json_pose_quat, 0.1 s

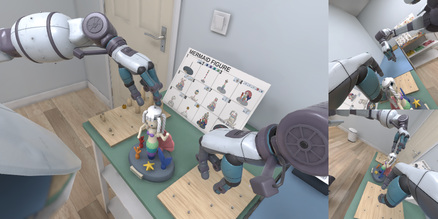R 520 -62 222, 0 -2 -100, 19 98 -2, 7, tips 21 38 153, 23 78 155, 8 54 93. L 553 210 269, 13 -44 -89, -15 88 -45, 32, tips 21 -22 153, 22 -94 155, 9 -54 92. Camera 239 -167 609, 57 56 -60, 74 -67 8
{"right": {"position": [0.520, -0.062, 0.222], "rotation": [0.001, -0.095, -0.995, 0.010], "gripper": 0.007, "thumb": [0.021, 0.038, 0.153], "index": [0.023, 0.078, 0.155], "middle": [0.008, 0.054, 0.093]}, "left": {"position": [0.553, 0.210, 0.269], "rotation": [0.045, -0.088, 0.968, -0.230], "gripper": 0.032, "thumb": [0.021, -0.022, 0.153], "index": [0.022, -0.094, 0.155], "middle": [0.009, -0.054, 0.092]}}

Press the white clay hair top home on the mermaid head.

{"right": {"rotation": [0.001, -0.095, -0.995, 0.011], "gripper": 0.008, "thumb": [0.022, 0.038, 0.153], "index": [0.023, 0.079, 0.155]}, "left": {"position": [0.553, 0.217, 0.266], "rotation": [0.030, -0.088, 0.954, -0.286], "gripper": 0.033, "thumb": [0.022, -0.021, 0.153], "index": [0.021, -0.095, 0.155]}}
